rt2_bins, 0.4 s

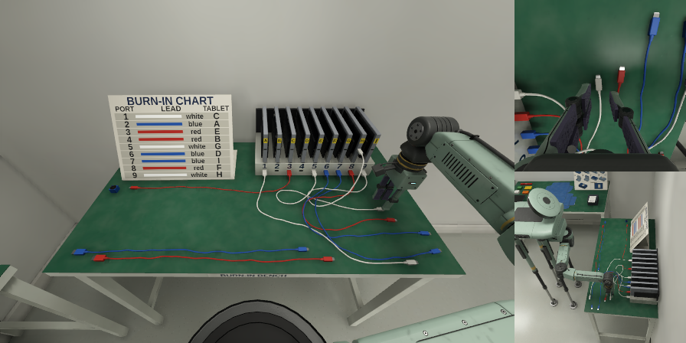R 635 -394 855, -1 1 -100, -100 2 1, 29. Base. Head 0 43. Camera 239 0 1353, 73 0 -69, 0 -100 0

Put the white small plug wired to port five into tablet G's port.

0 128 128 124 128 128 127 194 128 128 128 128 128
